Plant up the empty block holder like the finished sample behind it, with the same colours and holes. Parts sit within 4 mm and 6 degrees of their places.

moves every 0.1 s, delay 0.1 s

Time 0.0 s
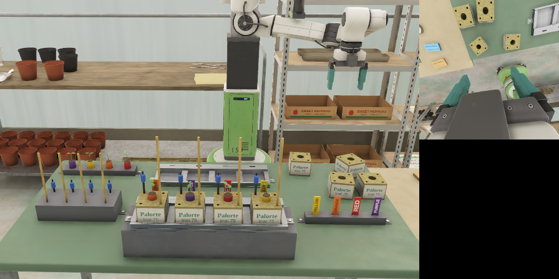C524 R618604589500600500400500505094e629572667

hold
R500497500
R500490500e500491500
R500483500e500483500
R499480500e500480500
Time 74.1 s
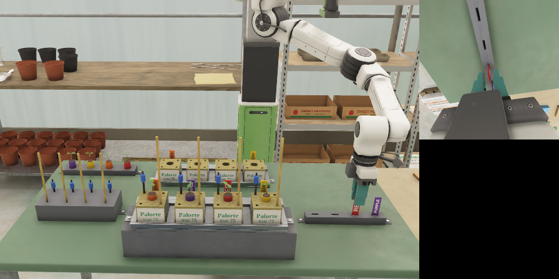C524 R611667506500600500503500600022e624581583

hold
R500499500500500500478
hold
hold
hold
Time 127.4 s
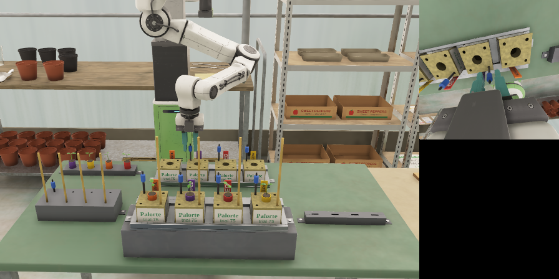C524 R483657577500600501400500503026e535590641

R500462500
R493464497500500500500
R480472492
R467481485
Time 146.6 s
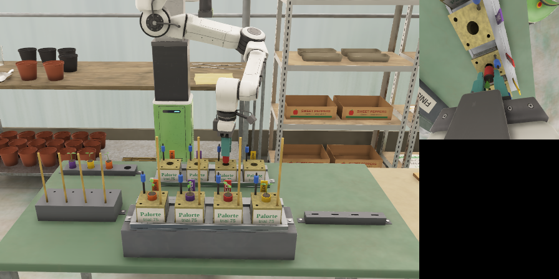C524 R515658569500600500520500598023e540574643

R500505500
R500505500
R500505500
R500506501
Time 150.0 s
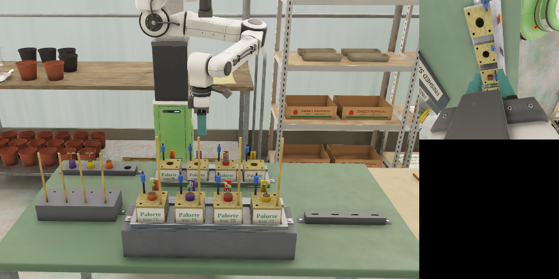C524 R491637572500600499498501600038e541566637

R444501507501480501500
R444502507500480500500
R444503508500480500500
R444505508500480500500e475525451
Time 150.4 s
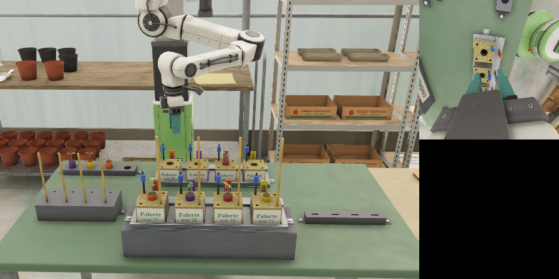C524 R467638576500600500469500595038e536575620

R445507507500480500500
R445508507500480500500
R445509508500480501500e458529456
R445511508500480501500e455517453
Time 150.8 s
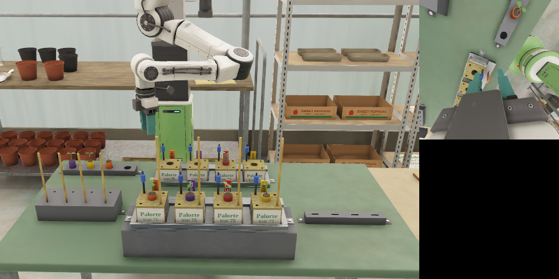C524 R443641579501600500443500582038e523587600

R445513507500480500500e451518457
R447516507500480500500e449516462
R449522508500480500500e451517470
R455528506500482500500e456522482
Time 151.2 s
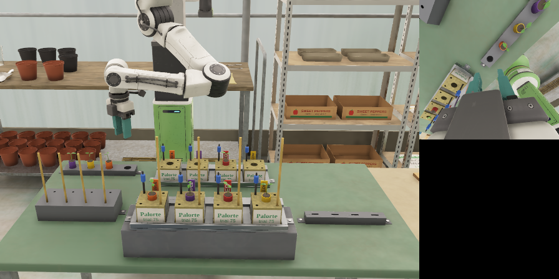C524 R420646582500600500422500562038e502595581

R470537504500487501500e472526499
R485544502500493501500e489523509
R496543501499497501500
R499537500
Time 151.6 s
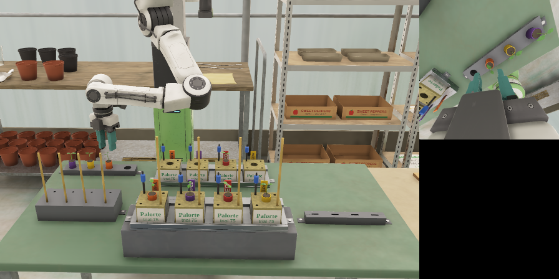C524 R406662584500600501411500546038e489605579

R500528500500500500500
R500518500
R500508500
hold
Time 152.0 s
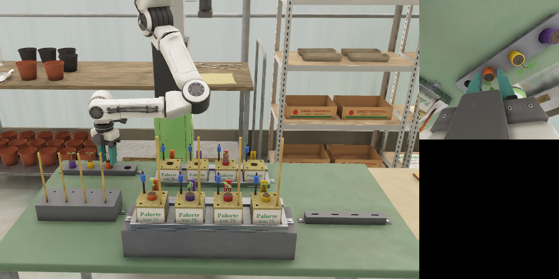C524 R406675584500600500411500545038e488609582

hold
R500499500500500500483
hold
R501500500
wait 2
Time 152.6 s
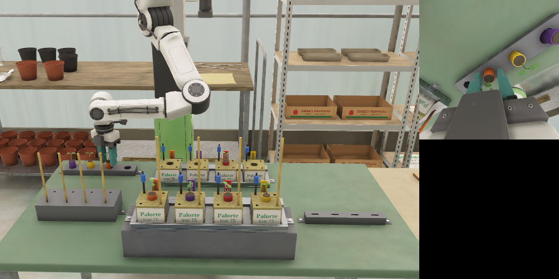C524 R406675584500600500411500545033e489609582

hold
hold
R500492500
R500480500
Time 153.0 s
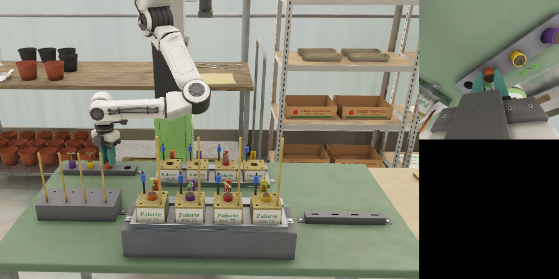C524 R406675584500600500411500545023e489609583

R502467500
R505457499500499500500e505483490
R515455497500496500500
R527460494500493500500
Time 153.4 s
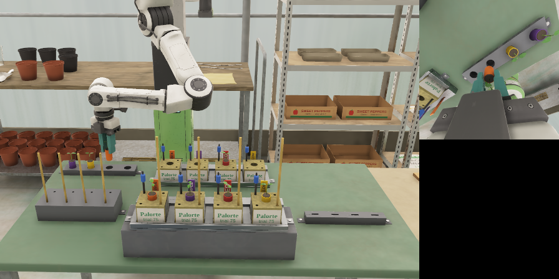C524 R408660584500600500410500544023e490605580

R537466492500490500500
R542471490500488500500
R545476490500488500500
R547479490500488500500e540480529
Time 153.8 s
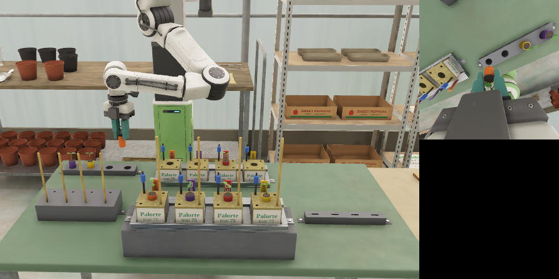C524 R424646580500600500405500530023e504597585

R548481489501488499500
R548483489501488499500
R549486488500488500500
R550488488500488500500
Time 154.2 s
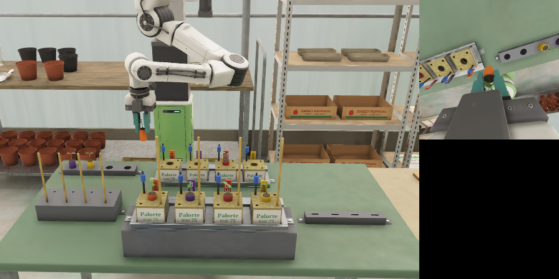C524 R444638575500600500401500513023e521590598

R547493489500489500500
R541499491500491499500e519490533
R528510494500492499500e510497523
R513522497500492500500e502508515
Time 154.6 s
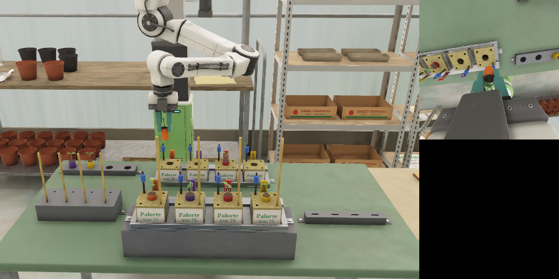C524 R463636571500600500400500498023e531585615

R503532499500493500500
R500537500500493500500
R499534500500495500500
R499527500
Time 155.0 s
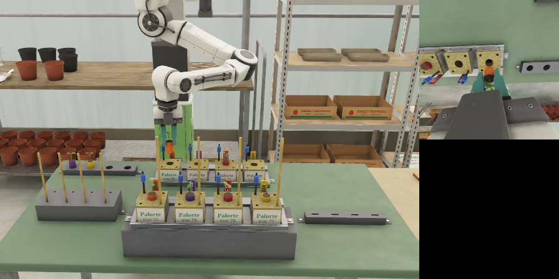C524 R465650570500600501401500487023e531591620

R500517500
R500508500
R500503501
hold
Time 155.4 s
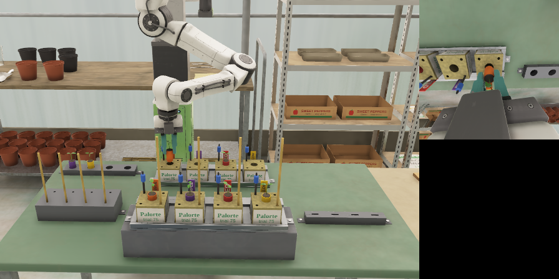C524 R465657570500600500401500486023e529595622

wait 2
R500501500
R500503500
R500505501
R500505501
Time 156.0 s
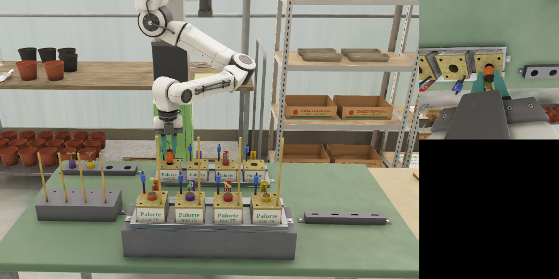C524 R465658570500600500401500486023e529595622

R500505500
R499506500
R499506500
R500505500
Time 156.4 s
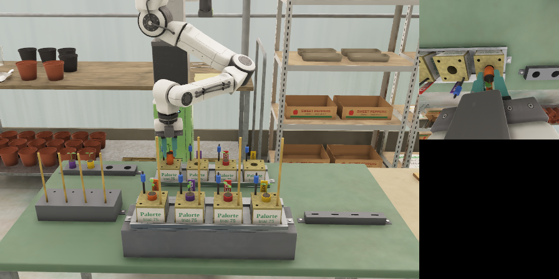C524 R465660570500600500401500486023e529597623

R501505500
R500505501
R500506500
R500506500
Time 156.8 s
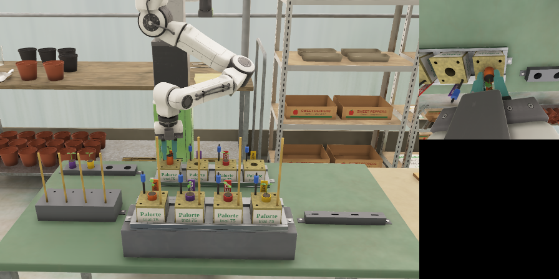C524 R465663571500600500401500487023e528598623

R500505500
R500505500
R500506500
R500506501
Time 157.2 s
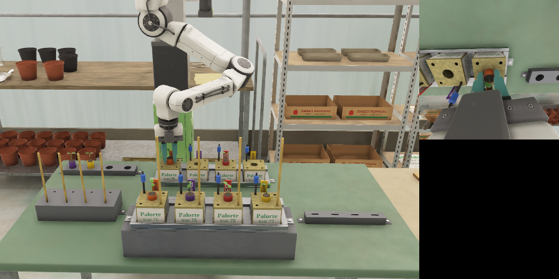C524 R465665570500600500401500486023e528599624

hold
R500501500
R500500500
hold
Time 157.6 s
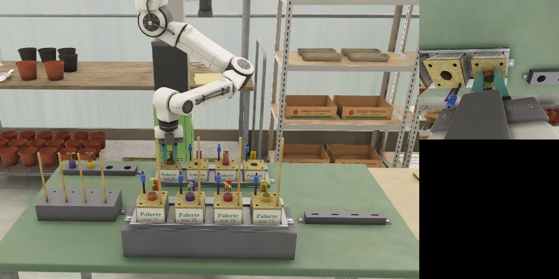C524 R465667571500600500401500486023e528599624

hold
hold
hold
hold
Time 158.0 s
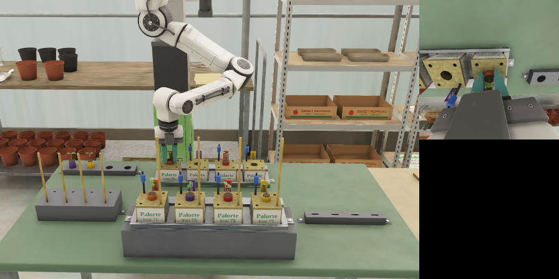C524 R465667571500600500401500486023e528599624

hold
R500500500500500500515
hold
hold
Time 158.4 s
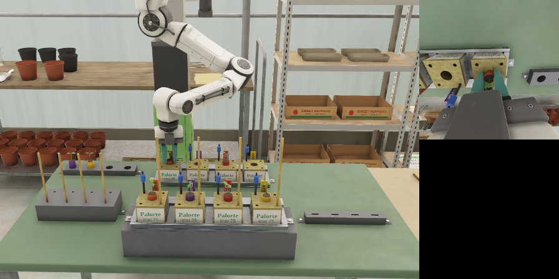C524 R465667571500600500401500486023e528599624

hold
hold
hold
R500495500
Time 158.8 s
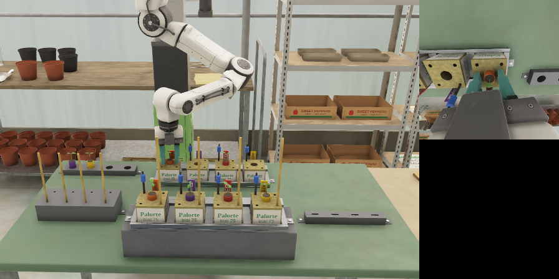C524 R465667571500600500401500486038e528599624

R500484500
R500470500
R499456500
R498450500
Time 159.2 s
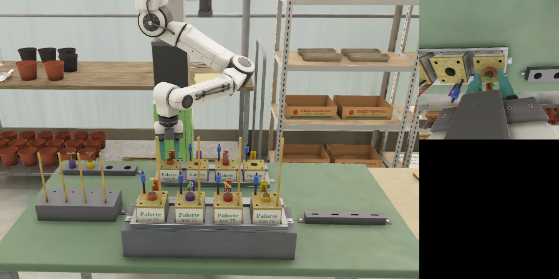C524 R465660571500600500401500486038e529597623

R494455501
R488466502500503500500
R478478504500509500500e496490476
R470488506500515500500e491493470
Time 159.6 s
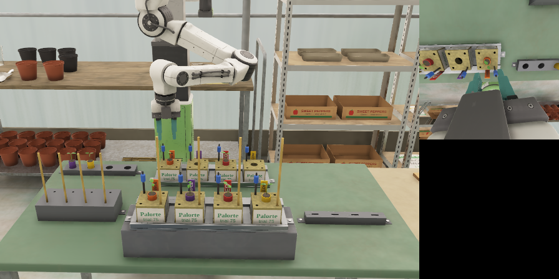C524 R462642571500600500401500488038e530590618

R468494506500518500500
R469497506500519500500
R470498505500519500500
R471500505500519500500
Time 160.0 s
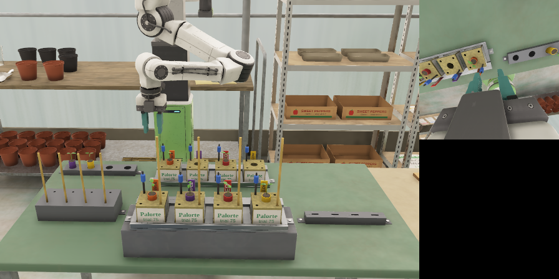C524 R450638573500600500401500513038e525589605

R471501506500519500500
R470501506500519500500
R470502505500520500500
R471503505500519500500
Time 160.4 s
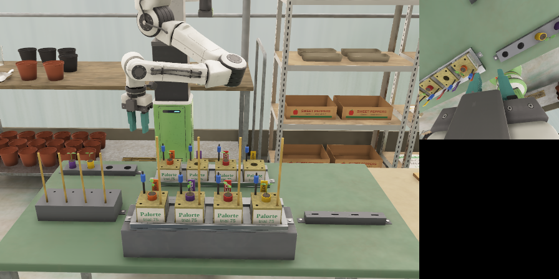C524 R437638576500600500408500540038e517589593

R471504506500519500500e476498473
R471504506500519501500
R471504505500519500500
R471505505500519500500
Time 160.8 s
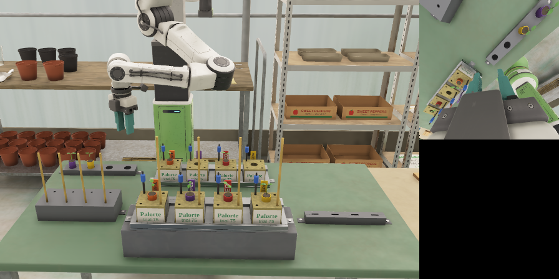C524 R425640578500600500423500564038e507589582

R471506505500519500500
R472507505500519501500
R472507506500519501500
R472508506500519500500
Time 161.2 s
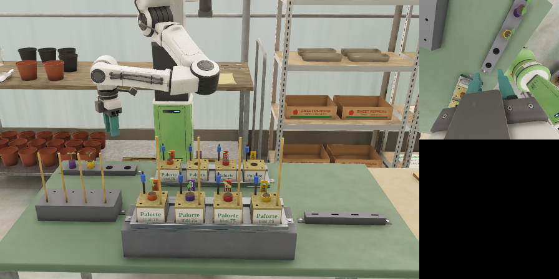C524 R412643580500600500445500583038e494589573

R472510505500519500500
R472511505500519500500
R474512505500519500500e471499488
R475514505500519500500e472500490
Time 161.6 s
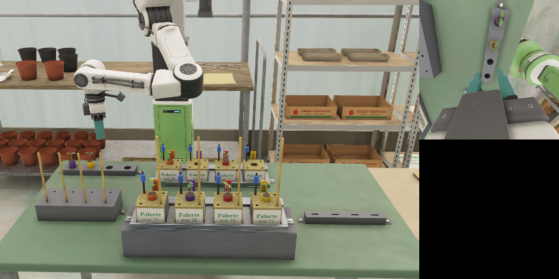C524 R400647583500600500470500595038e481591567

R477518504500519501500e475502493
R480521504500517501500
R487522502500511500500
R493519501500506500500
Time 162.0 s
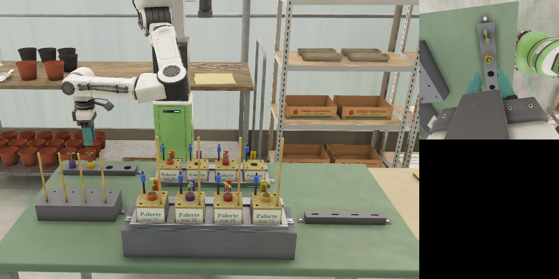C524 R391655585500600500497500600038e470591563

R498512501
R499505500
hold
hold
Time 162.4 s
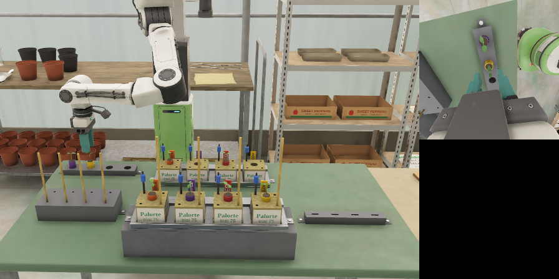C524 R389660585500600500503500600038e468594564

hold
R501508500
R502518500
R501526500
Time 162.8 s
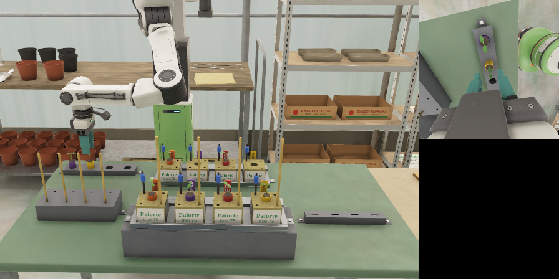C524 R389663585500600500503500600038e468594564

R500529500
R500525500
R500517500
R500509500
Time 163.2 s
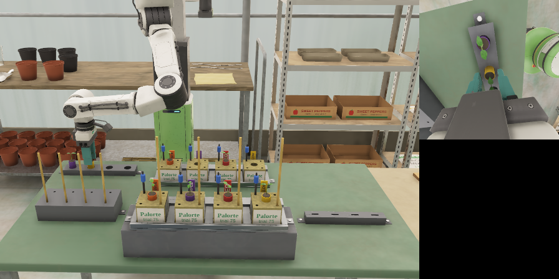C524 R389674585500600500503500600038e469600567

hold
hold
hold
R500499500500500500483
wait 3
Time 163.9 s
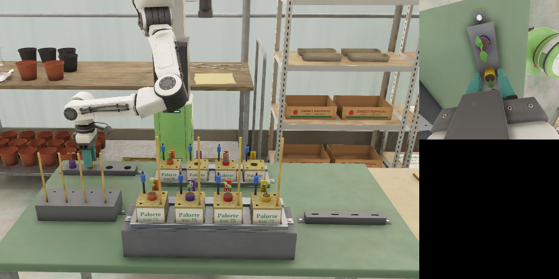C524 R389675585500600500503500600038e469601568

hold
hold
hold
hold
R500493501
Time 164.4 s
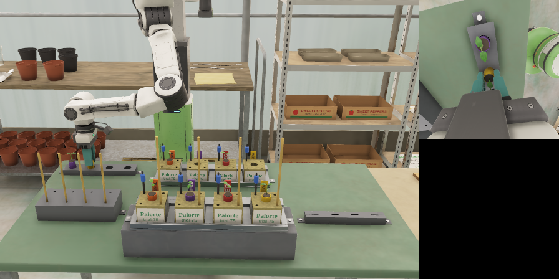C524 R389675585500600500503500600023e469601568

R500480501e501489494
R502467500e503483492
R507458499e508479491
R519458498
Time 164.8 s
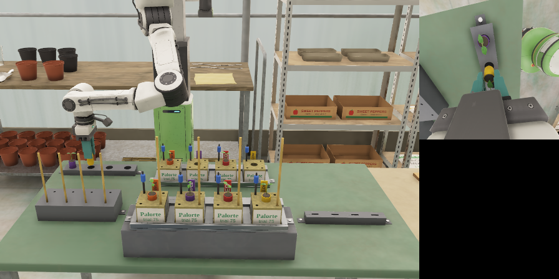C524 R390665585500600500503500600023e469597566

R534464497500501500500
R545472495
R550478495500501500500
R552482495500502500500e555475520
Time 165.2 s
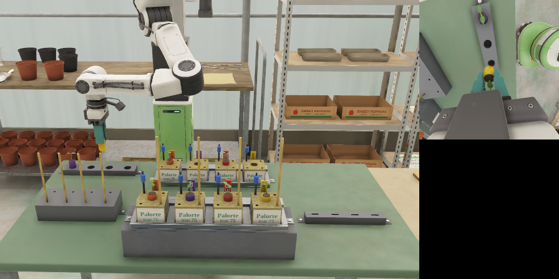C524 R405651583500600500503500600023e483587566

R553484495e555473525
R554486495500502499500
R554487495
R554488495501502500500
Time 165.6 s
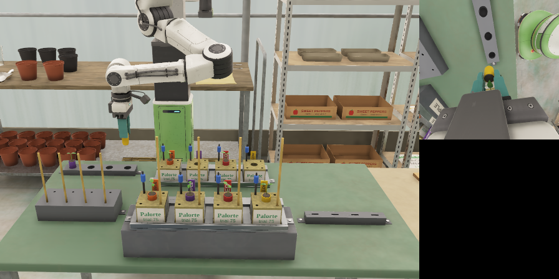C524 R428644580500600499507501600023e507577577

R554489495500502500500
R554490495500502500500e540482553
R554491494500502499500e536494558
R554492494500502500500e529506563
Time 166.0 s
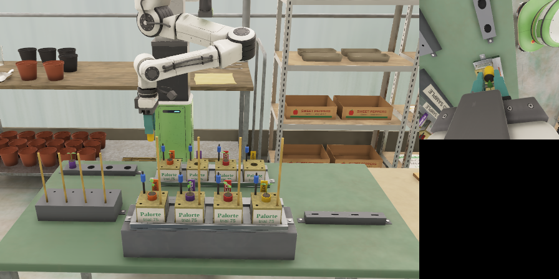C524 R451640578499600500509500600023e527567597

R555493494500502500500e524505562
R555493494e517506558
R555493495500502499500e512501551
R554494495e509492543
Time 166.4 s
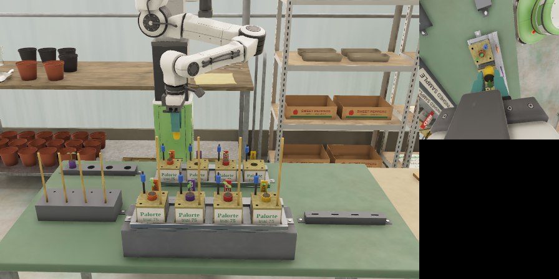C524 R474637575499600500511500599023e538569623

R555495495500502499500
R555496494500502500500
R555496494500502500500
R555496494500502500500
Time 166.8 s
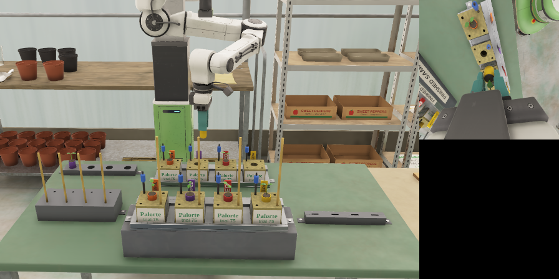C524 R498635573499600500514500599023e542565640

R554497495500502500500
R555499495500502499500e501493515
R555500495499502499500e500494509
R553502495e500497506
